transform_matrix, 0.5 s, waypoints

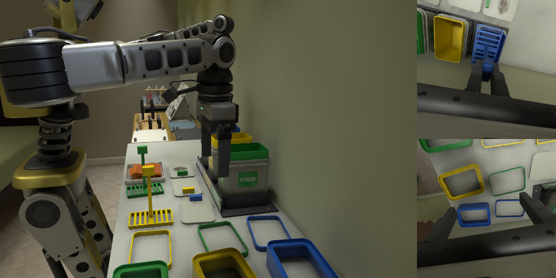R 355 -415 252, 0 0 -100, 0 100 0, 110. L 527 113 351, -8 0 -100, 5 100 -1, 15. Base. Camera 194 -959 457, 25 93 -27, 96 -26 0
right matrix: -1.000 0.000 0.000 0.355 0.000 1.000 0.000 -0.415 0.000 0.000 -1.000 0.252; gripper: 0.110
left matrix: -0.996 0.049 -0.078 0.527 0.049 0.999 -0.002 0.113 0.077 -0.006 -0.997 0.351; gripper: 0.015
base: 0.000 0.000 0.000

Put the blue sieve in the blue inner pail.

left matrix: -0.996 0.052 -0.070 0.543 0.052 0.999 0.000 0.125 0.069 -0.003 -0.998 0.347; gripper: 0.008
